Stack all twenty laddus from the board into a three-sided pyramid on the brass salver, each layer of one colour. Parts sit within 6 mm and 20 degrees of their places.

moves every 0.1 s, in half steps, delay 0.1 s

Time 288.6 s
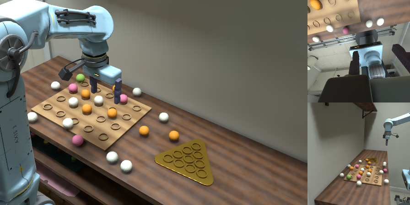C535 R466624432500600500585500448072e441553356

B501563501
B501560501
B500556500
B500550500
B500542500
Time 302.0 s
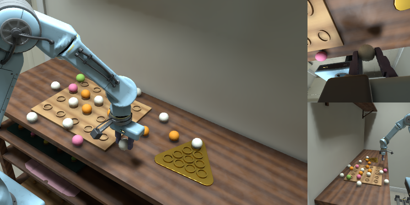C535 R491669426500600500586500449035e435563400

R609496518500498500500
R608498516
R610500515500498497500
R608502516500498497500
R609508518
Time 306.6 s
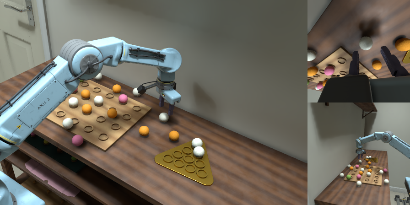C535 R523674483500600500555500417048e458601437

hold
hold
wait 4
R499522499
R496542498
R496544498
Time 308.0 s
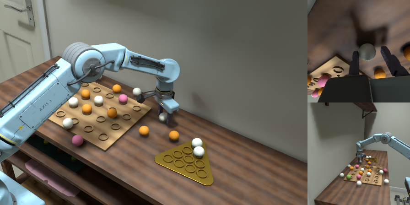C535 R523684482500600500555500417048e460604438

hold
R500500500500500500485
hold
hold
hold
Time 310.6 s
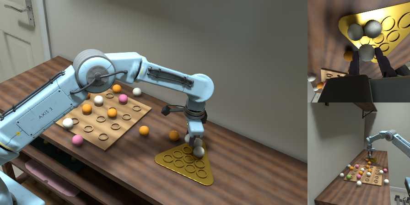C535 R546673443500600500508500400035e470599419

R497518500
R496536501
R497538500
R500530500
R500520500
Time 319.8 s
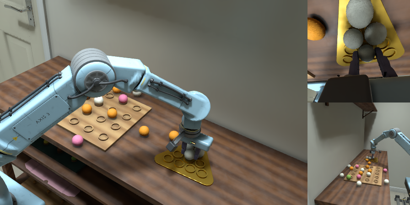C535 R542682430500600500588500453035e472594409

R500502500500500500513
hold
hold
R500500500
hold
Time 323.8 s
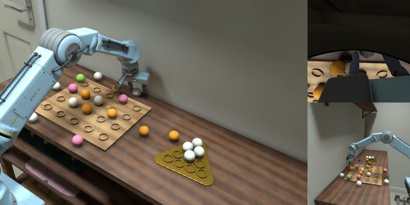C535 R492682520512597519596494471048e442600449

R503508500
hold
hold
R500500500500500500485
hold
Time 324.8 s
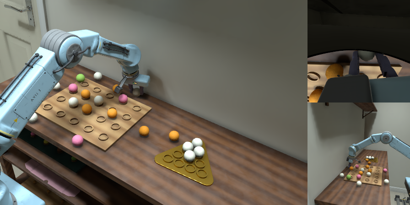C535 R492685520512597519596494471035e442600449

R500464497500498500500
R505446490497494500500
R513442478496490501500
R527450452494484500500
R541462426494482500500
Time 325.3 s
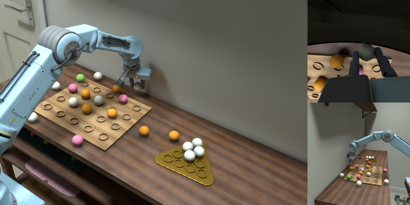C535 R494675518511598518597494475035e442596446

R549478414494482500500
R552488414494480500500
R552494411494480500500
R553496410492482500500
R553496410492482500500
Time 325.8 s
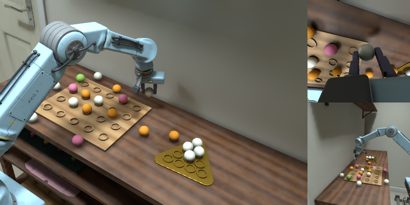C535 R507668495508599515600492494035e449588432

R553496412494480500500
R553498412496480501500
R552500411493482501500
R553500410493482501500
R553500412496482501500
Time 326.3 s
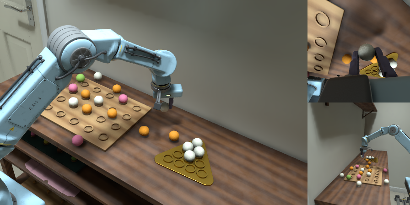C535 R521668471506599510599493512035e458585419

R556502410496480501500
R555502408493480501500
R553504410493482501500
R553506412496482501500
R555506411496480501500
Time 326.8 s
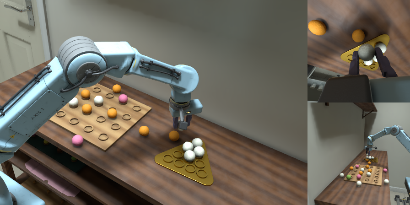C535 R535668448503600506596495529035e466587407

R553510415494480502500
R544516426494482502500
R538518437496482501500
R527514455496484501500
R519510470496488501500
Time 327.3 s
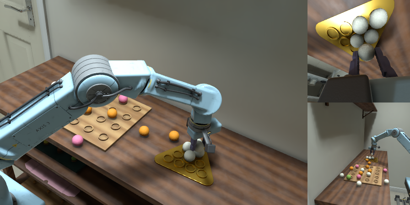C535 R549671425501600502588499547035e475593397

R509506486
R503502497500498500500
R500500500
hold
R500502500
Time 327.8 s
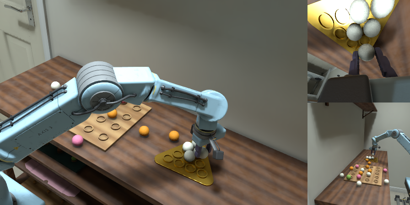C535 R552673421500600500585500552035e477595396

R500520500
R500536500
R501538501
R501528501
R500520500
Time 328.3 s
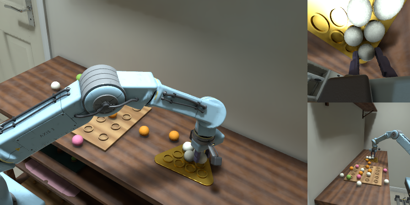C535 R552680421500600500585500552035e479598396

R500514500
R500508500
R500504500500500500513
hold
hold
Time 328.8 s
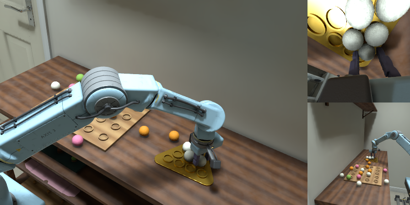C535 R552683421500600500585500552044e480599396

hold
hold
hold
R499482499
R494462500
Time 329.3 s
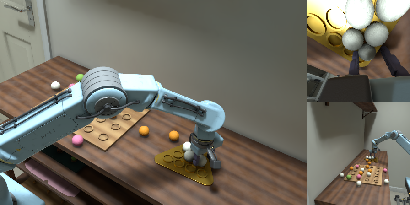C535 R552682421500600500585500552048e480599396

R484446506500506500500
R470446521500514500500
R447462542500520500500
R424480559500522500500
R414490566500524500500
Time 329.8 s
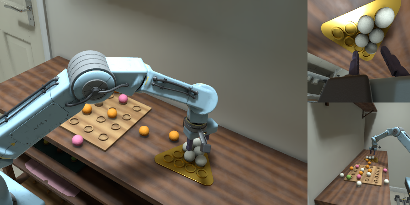C535 R543670427500600500591500542048e473590398

R413494567500524500500
R414496569500522500500e445466541
R414496569501522501500e445470541
R413496567500524503500
R413498567499524501500
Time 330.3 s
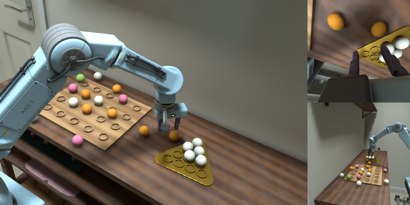C535 R521669444500600500597500524048e457579408

R414500569500522500500
R415500567500522500500
R415500567500524500500
R414502569500524500500
R414502569501524501500
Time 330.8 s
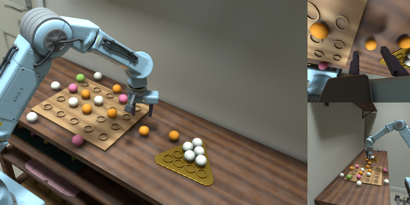C535 R498669462500600500600500501048e444574417

R415502567501522501500
R415504567499522501500
R412504570499524501500
R417506569500524500500
R421506565500522500500
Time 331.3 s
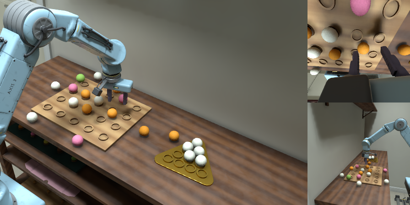C535 R474669481500600500598500479048e431573427

R429506558501522501500
R439504549501522501500
R458504534500520500500
R472504525500516500500
R487502512
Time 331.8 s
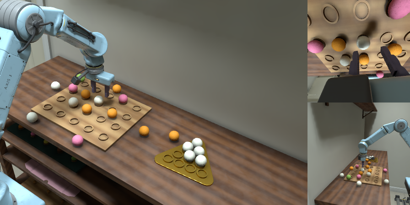C535 R456671496500600500591500459048e422575435

hold
R500500500500500500500
hold
R500502500
R500520500
R501538499
R501540499
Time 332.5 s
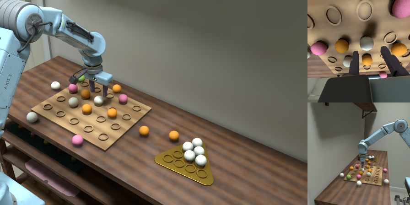C535 R454672497500600500590500456048e421576437

R501532499
R501522499
R504516499
hold
R500504500
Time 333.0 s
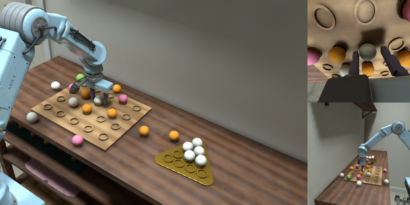C535 R455681497500600500590500456048e423579440

R500500500500500500485
R500500500
hold
hold
hold
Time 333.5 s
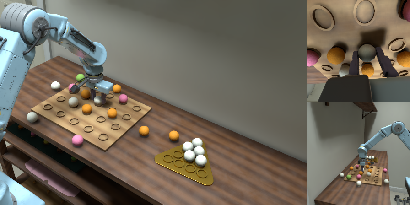C535 R455681497500600500590500456036e423579440

hold
R500500500500500500497
hold
hold
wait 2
R500480500
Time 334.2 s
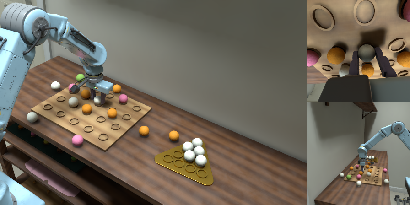C535 R455681497500600500590500456035e423579440

R503460497500502500500
R513446491500510500500
R528446480500518500500
R553460461500524500500
R578480444500528500500
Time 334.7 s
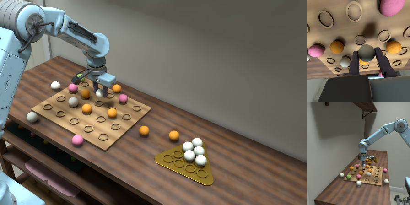C535 R458671495500600500586500449035e422575435

R589492437500528500500
R590494433500528500500
R587494436500528500500
R590496436499530501500
R590498436500530500500
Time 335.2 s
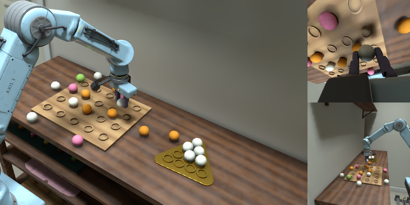C535 R481667478500600500570500428035e431574428

R592500434500528500500
R589502434500528500500
R592502432500530500500
R590502433500530500500
R592504434500528500500
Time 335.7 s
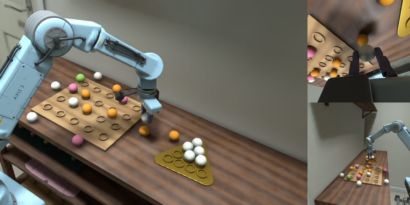C535 R508667458500600500545500411035e443577423

R593508433500530500500
R587512436500530500500e551534492
R574516445499528499500
R561518457499526499500
R547516466501524499500
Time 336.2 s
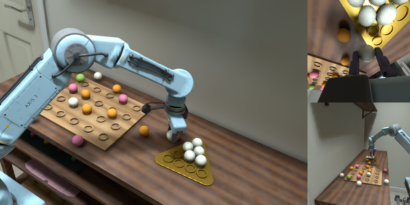C535 R530670443500600500521500402035e457586420

R533512476501518499500
R515506490
hold
R500500500500500500500
hold
R500504500
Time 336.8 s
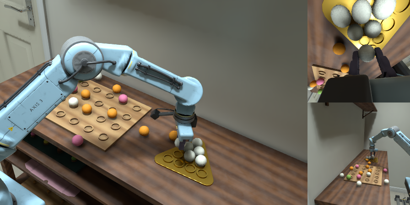C535 R537673437500600500508500400035e463590419

R499520501
R496536501
R497538500
R500528500
R500520500
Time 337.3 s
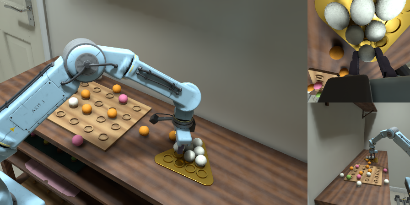C535 R537679437500600500508500400035e464592420

R500514500
R500508500
R500504500500500500513
hold
hold
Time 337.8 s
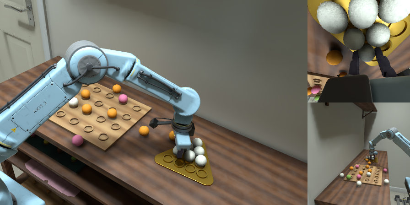C535 R537683437500600500508500400037e465593421

hold
hold
hold
R500482503
R498462504
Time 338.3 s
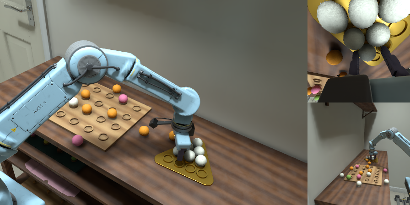C535 R537683437500600500508500400048e465593421

R488448508500496500500
R472448514499494501500
R444460531500490500500
R419480545500488500500
R408492550500488500500
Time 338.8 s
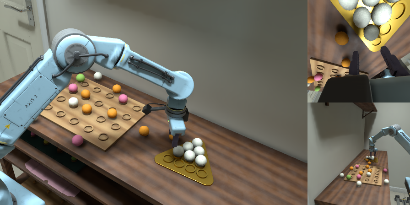C535 R528670443500600500514500401048e458586420

R407494548500488500500
R405494550500488500500
R406496551499488501500
R409498549499488501500
R408498550500488500500
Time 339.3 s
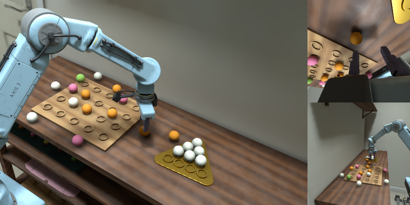C535 R502669456500600500525500403048e441576424

R405498553501488501500
R409500549501490501500
R411500547500490500500
R408500550500488500500
R406502551499488501500
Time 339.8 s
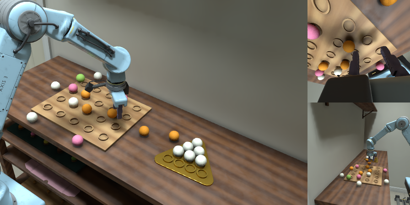C535 R477669470500600500535500406048e426570426

R408504550499488501500
R409504549500488500500
R408504550500488500500e452500516
R409504549500488500500e454502517
R411506547500488500500e459504517
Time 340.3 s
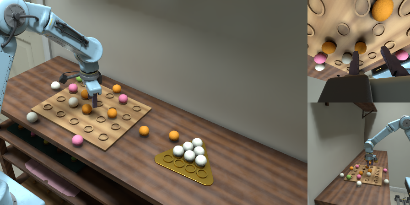C535 R454669482500600500544500410048e414569429

R420506542500488500500
R436506536500488500500
R453504526501490501500
R468502518501492501500
R484502509
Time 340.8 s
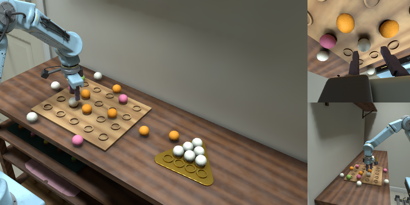C535 R434671493500600500554500416048e405570433

R494502502
hold
hold
R499520499
R500538497
R501540499
